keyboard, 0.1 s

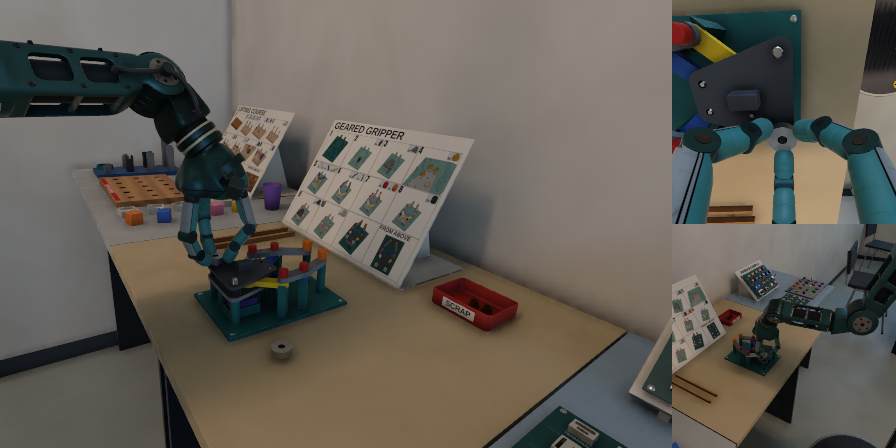R -166 233 543, 0 100 1, -100 0 -7, 22, tips 0 -20 152, 15 9 152, -17 10 151. Base. Camera 318, 2 31 95, 100 -7 0

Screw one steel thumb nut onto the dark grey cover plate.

> e11 x15 thumb 0 1 0 index -2 -1 -1 middle 2 -1 -1
